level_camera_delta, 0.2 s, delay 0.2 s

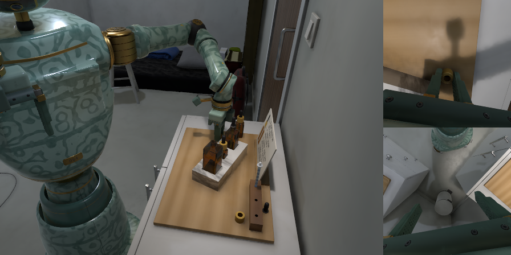R -314 286 378, 0 100 0, 76 0 66, 110. L 99 570 787, 0 100 0, 43 0 90, 22. Base. Camera 600, 0 56 83, 100 0 0

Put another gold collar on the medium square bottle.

R500500500 L500488500500497500478 B500500500
